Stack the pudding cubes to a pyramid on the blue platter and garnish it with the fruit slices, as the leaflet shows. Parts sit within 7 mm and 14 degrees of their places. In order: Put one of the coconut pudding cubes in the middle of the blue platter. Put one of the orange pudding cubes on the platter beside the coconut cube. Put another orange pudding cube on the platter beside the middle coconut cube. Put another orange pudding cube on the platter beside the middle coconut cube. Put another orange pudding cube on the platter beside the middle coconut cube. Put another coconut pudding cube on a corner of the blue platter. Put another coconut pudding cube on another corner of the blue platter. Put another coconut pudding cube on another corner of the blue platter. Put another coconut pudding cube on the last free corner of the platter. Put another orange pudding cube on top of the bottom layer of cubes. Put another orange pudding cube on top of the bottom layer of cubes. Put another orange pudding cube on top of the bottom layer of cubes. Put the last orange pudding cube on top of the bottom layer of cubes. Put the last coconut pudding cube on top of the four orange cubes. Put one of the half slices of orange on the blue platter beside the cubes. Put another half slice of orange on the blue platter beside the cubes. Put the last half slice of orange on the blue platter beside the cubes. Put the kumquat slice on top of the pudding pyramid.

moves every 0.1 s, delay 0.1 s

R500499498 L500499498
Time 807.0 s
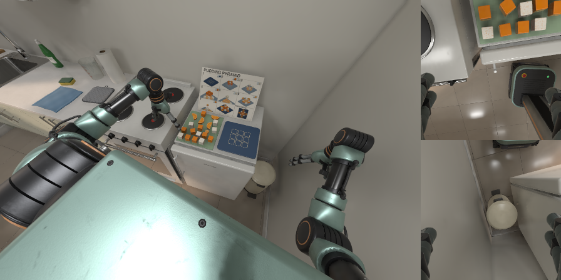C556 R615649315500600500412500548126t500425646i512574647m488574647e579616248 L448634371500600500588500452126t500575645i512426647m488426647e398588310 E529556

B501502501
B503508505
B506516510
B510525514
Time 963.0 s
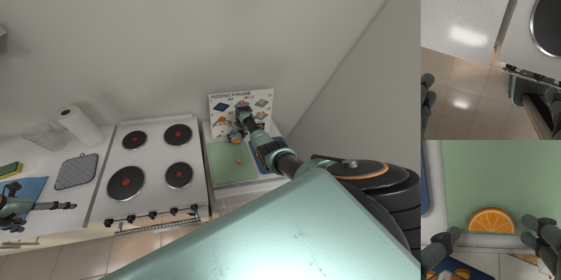C554 R547687394500600500403500474071t500455645i512544647m488544647e560608318 L362634272500600500591500541126t500575645i512426647m488426647e381588196 E476554

R501505499
hold
hold
hold
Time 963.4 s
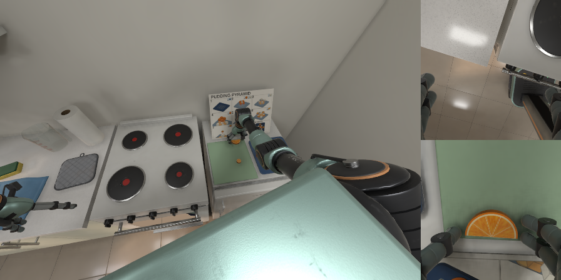C554 R547689394500600500403500474071t500455645i512544647m488544647e559608318 L362634272500600500591500541126t500575645i512426647m488426647e381588195 E476554

Rt500504500i500496500m500496500
Rt500505500i500495500m500495500
Rt500505500i500495500m500495500
Rt500505500i500495500m500495500
Rt500505500i500495500m500495500
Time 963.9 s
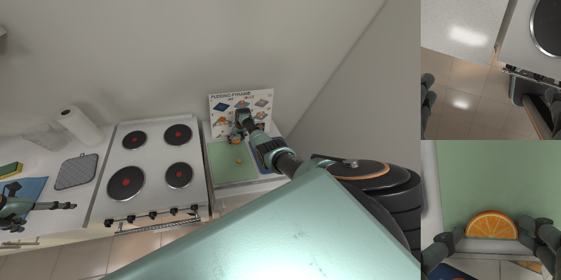C554 R547689394500600500403500474062t500460645i512539647m488539647e560608318 L362634272500600500591500541126t500575645i512426647m488426647e381588195 E476554

Rt500500499i500495500m500499500
Rt500499500i500495500
Ri500495500
Ri500495500
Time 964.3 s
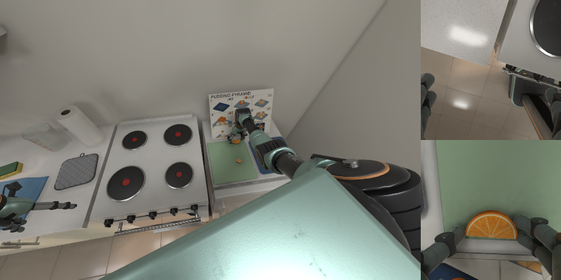C554 R547689394500600500403500474059t500460645i512534647m488539647e559608318 L362634272500600500591500541126t500575645i512426647m488426647e381588195 E476554

Ri500499500
Rt500504500i500498500m500497500
hold
Rt500505499
R501493499i500497499
R501485497m500497499
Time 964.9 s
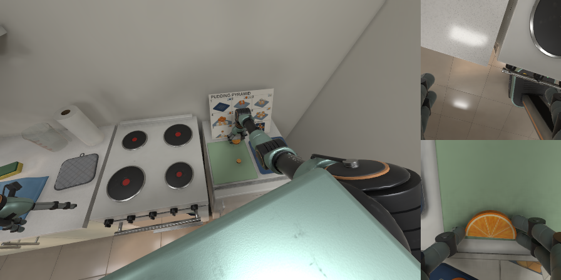C554 R547688393500600500403500474056t500461645i512532647m488538647e560608318 L362634272500600500591500541126t500575645i512426647m488426647e381588195 E476554

R503477488t500503500i500496499
R506473477500499500500
R511475465
R515481454
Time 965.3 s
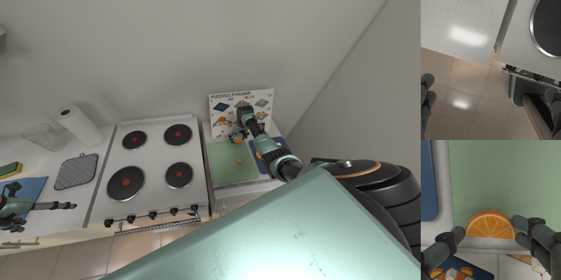C554 R549678386500600501404501473056t500461645i512531646m488537646e569614308 L362634272500600500591500541126t500575645i512426647m488426647e381588195 E476554

R522489446
R528495444
R536499446499499501500
R543501451
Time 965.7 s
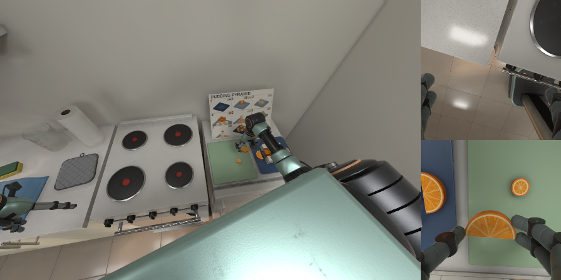C554 R560676364501600501404501473056t500461646i512531646m488537646e591616290 L362634272500600500591500541126t500575645i512426647m488426647e381588196 E476554

R549502459
R555502467
R560502475
R562503483499499500500
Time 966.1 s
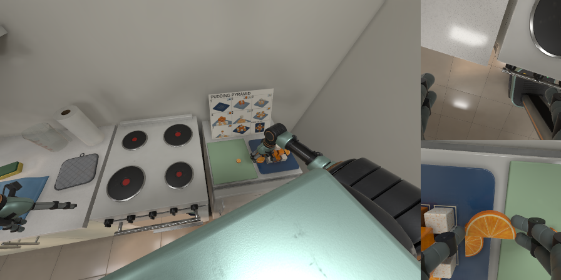C554 R581677350500600501404500473056t500461646i512531646m488537646e618597282 L362634272500600500591500541126t500575645i512426647m488426647e380589196 E476554

R560505490
R554509496
R544511499
R528512500
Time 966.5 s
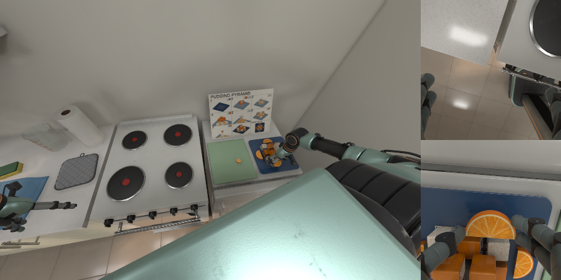C554 R604680348500600500404500472056t500461646i512531646m488537646e627579285 L362634272500600500591500541126t500575645i512426647m488426647e380589196 E476554

R513510499
hold
R501501499
hold
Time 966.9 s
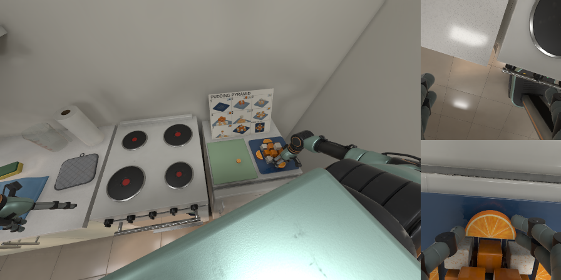C554 R607683348500600500404500472056t500461646i512531646m488537646e626582284 L362634272500600500591500541126t500575645i512426647m488426647e380589196 E476554

hold
R500505499
R499511499
R498512498500499500500
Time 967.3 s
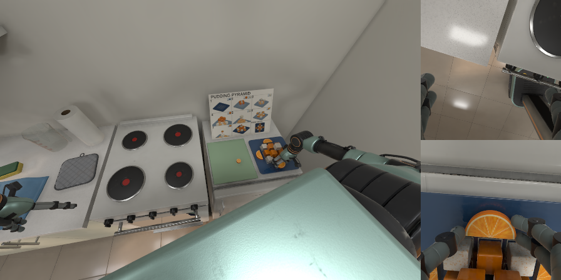C554 R607686348500600500404500472056t500461646i512531646m488537646e625586282 L362634272500600500591500541126t500575645i512426647m488426647e381589196 E476554

R499509498
hold
hold
hold
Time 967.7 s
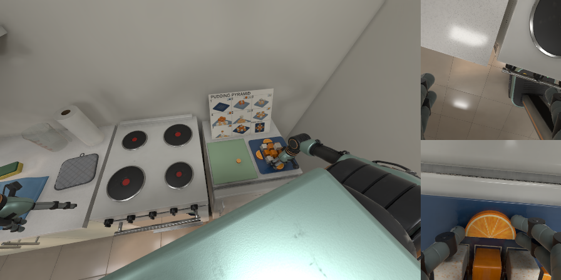C554 R606688348500600500404500471056t500461646i512531646m488537646e623589281 L362634272500600500591500541126t500575645i512426647m488426647e381589196 E476554

hold
R501500500t500502500i500499500m500499500
Rt500499500i500500501m500500501
Rt500498500i500501500m500502500
R501499499t500497500i500503500m500503500
R500496499t500496500i500505500m500504500
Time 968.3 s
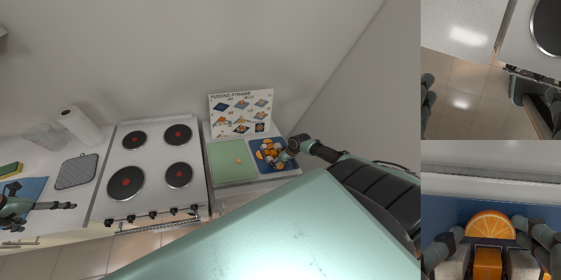C554 R607688348500600500404500471060t500459646i512532647m488538646e623589282 L362634272500600500591500541126t500575645i512426647m488426647e381589196 E476554

R500492499t500495500i500512500m500506500
R498485499t500497500i500510500m500504500
R494481497
R479482493500498501500m500501500
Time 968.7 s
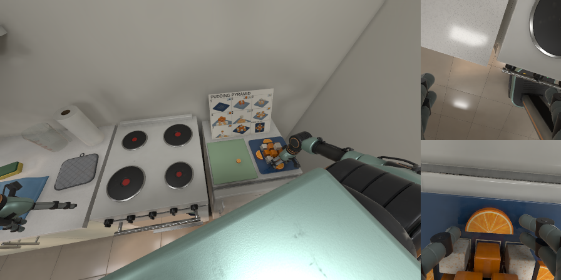C554 R605683348500600500404500471071t500455646i512543647m488543646e626582283 L362634272500600500591500541126t500575645i512426647m488426647e380589196 E476554

R463486489500497501500
R450492490500496500500
R445496493500495500500
R442498498500495500500
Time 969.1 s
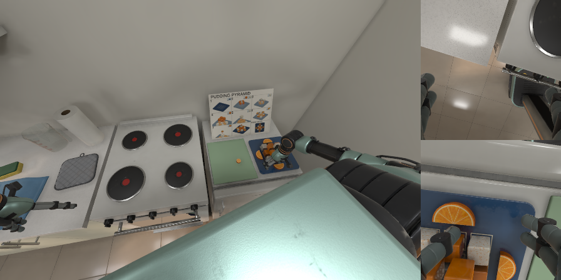C554 R587680344500600500406500465072t500455646i512544647m488543647e623589281 L362634272500600500591500541126t500575645i512426647m488426647e380589196 E476554

R442499504500495500500
R444500511500495500500
R444501516500494500500
R448503520500495500500
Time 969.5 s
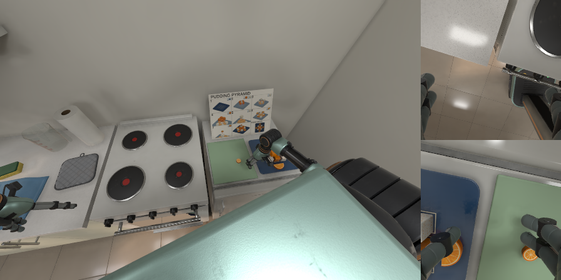C554 R563680348500600500409500458072t500455646i512544647m488543647e601614279 L362634272500600500591500541126t500575645i512426647m488426647e381589196 E476554

R454504521501496500500
R467506517501497500500
R480507511
R493505505500499500500
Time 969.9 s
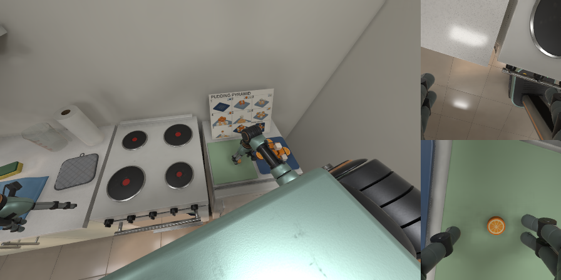C554 R549682355500600500411500454072t500455646i512544647m488543647e582622282 L362634272500600500591500541126t500575645i512426647m488426647e381589196 E476554

R499501501
hold
hold
R500503500t500504500i500496500m500496500
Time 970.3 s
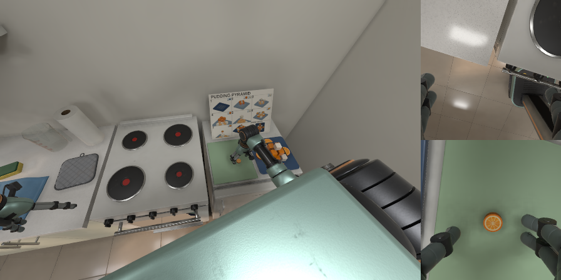C554 R548683356500600500411500454072t500455646i512544647m488543647e580623283 L362634272500600500591500541126t500575645i512426647m488426647e381589196 E476554

R500506500t500512500i500488500m500488500
R500507499t500512500i500488500m500488500
R501507499t500512500i500488500m500488500
R501507499t500502500i500499500m500499500
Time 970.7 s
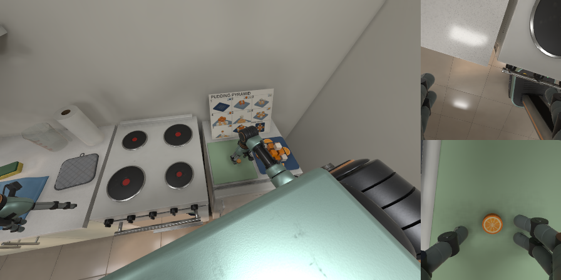C554 R548686356500600500411500454048t500467646i512532647m488532647e579623283 L362634272500600500591500541126t500575645i512426647m488426647e381589196 E476554

R501505500t500504499i500497499m500497499
R501504500t500502500i500498500m500499500
R501504499t500504500i500496500m500497500
R501503499t500503500
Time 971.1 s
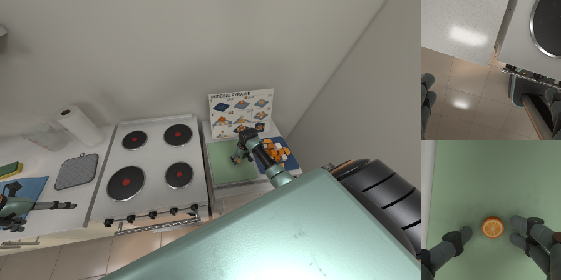C554 R548688356500600500411500454041t500471645i512529646m488529646e578623283 L362634272500600500591500541126t500575645i512426647m488426647e381589196 E476554

R501502499t500501500i500499500m500499500
R500502500t500503500i500498500m500497500
Rt500501500i500498500
Rt500503500m500498500
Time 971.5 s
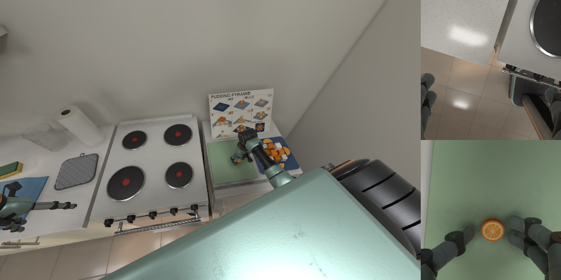C554 R548689356500600500411500454036t500473645i512526646m488526646e578624283 L362634272500600500591500541126t500575645i512426647m488426647e381589196 E476554

R501499499t500500501m500499500
Rt500499500
Rt500499500
Rt500505499i500496500m500496500
Rt500505500i500495500
Rt500505500m500496500
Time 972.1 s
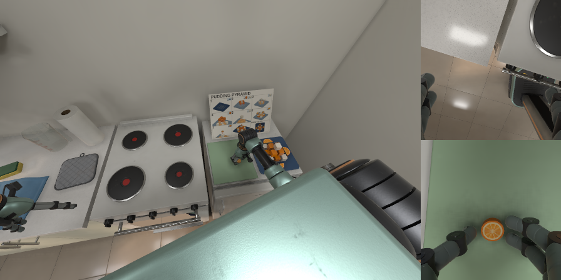C554 R548689356500600500411500454029t500477645i512523646m488523646e578624282 L362634272500600500591500541126t500575645i512426647m488426647e381589196 E476554

Rt500505500i500495500m500496500
Rt500505500i500495500m500496500
Rt500505500m500496500
Rt500499500i500501500m500495500
